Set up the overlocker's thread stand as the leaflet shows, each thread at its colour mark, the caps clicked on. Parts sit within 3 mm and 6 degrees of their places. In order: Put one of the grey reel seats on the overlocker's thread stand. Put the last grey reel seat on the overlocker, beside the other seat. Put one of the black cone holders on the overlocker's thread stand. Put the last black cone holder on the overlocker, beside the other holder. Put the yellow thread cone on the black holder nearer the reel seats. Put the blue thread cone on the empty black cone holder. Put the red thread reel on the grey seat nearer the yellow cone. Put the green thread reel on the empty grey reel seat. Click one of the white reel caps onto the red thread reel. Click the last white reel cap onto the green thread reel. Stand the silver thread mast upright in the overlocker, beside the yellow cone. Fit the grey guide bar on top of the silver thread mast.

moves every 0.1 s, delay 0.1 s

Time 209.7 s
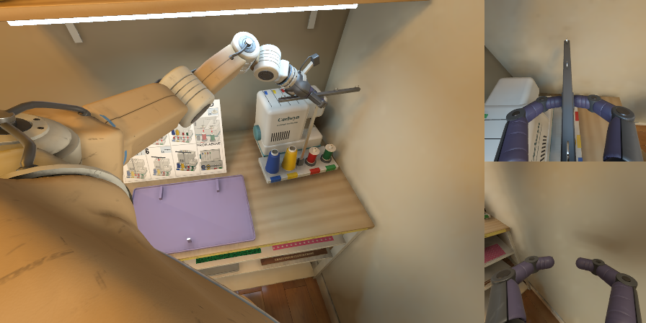C549 R616653200566526571573500432030t500476630i500523630e524602151 L562600399579557521525500403011t500518630i500490630e470564344 E542549

L499504499
L499503498
L499504498
L499498499
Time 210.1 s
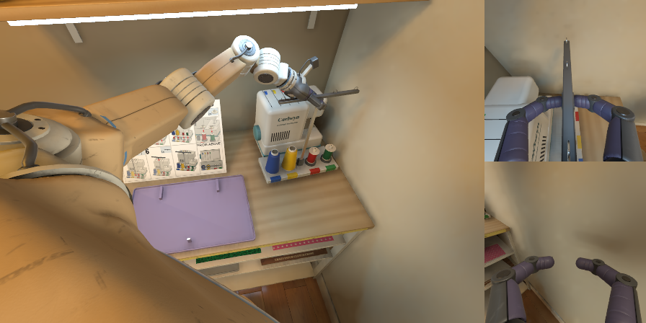C549 R616653201566526571573500432030t500476630i500523630e524602151 L562602399579557521525500403011t500518630i500490630e470565344 E542549

hold
hold
hold
hold
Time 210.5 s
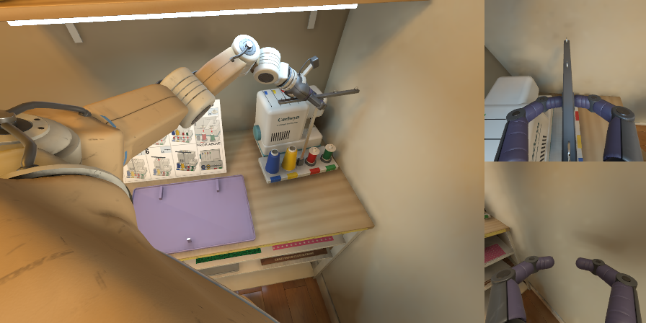C549 R616653201566526571573500432030t500476630i500523630e524602151 L562602399579557521525500403011t500518630i500491630e470564343 E542549

hold
Lt500491496i500515490
Lt500498499i500503498
Lt500502500i500499500
Lt500504500i500496500
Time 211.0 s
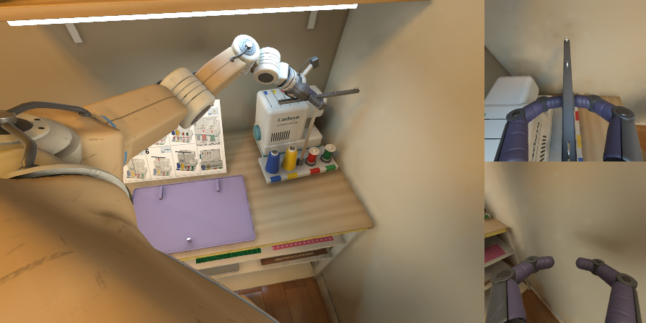C549 R616653200566526571573500432030t500476630i500523630e524602151 L562602399579557521525500403011t500518630i500490630e470564344 E542549

Lt500508501i500489500
Lt500512501i500484500
Lt500505500i500488500
Lt500499499i500494500
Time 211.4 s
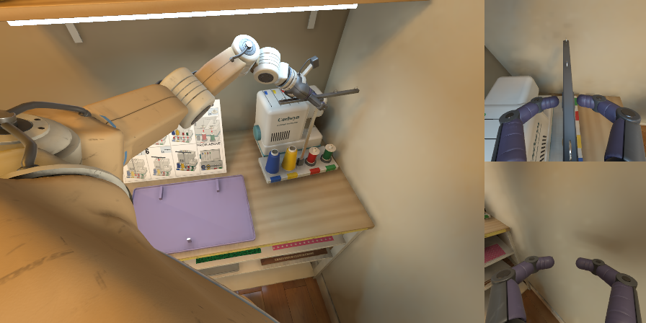C549 R616653200566526571573500432030t500476630i500523630e524602151 L562602399579557521525500403030t500527631i500481630e470564344 E542549

Li500499500
hold
Lt500499500
hold
